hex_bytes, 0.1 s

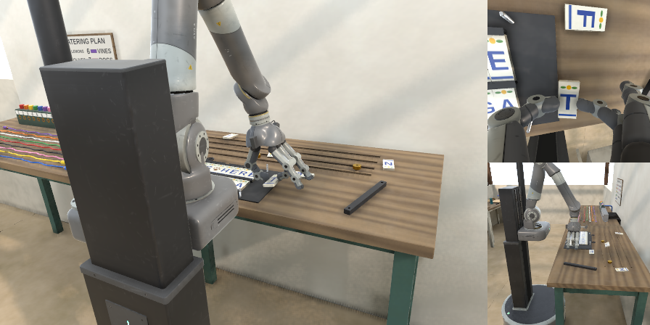R 60 478 1013, 18 98 -10, 84 -20 -50, 27, tips 0 -27 158, 30 100 175, 0 23 160, -30 94 176. Base. Camera 1382, -2 38 92, 100 6 0

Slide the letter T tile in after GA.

7DC79584D7FC8077EFEB1800800800800800800800800800800800800800800800
